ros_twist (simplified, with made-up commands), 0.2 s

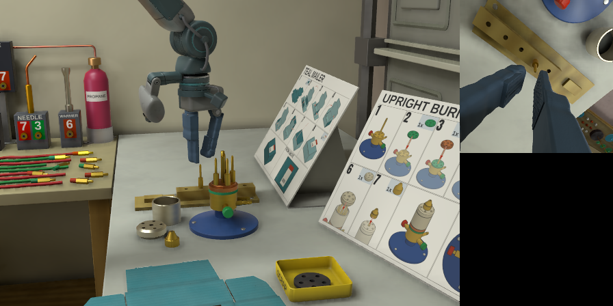R 662 17 100, 0 0 -100, -100 2 0, 16. Base. Camera 97 -1012 427, 52 82 -26, 84 -54 -1

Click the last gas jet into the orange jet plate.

twist: {linear: {x: -0.001, y: 0.000, z: -0.073}, angular: {x: 0.00, y: 0.00, z: 0.00}}
gripper: {position: 0.016}
cmd_vel: {linear: {x: 0.000, y: 0.000}, angular: {z: 0.00}}
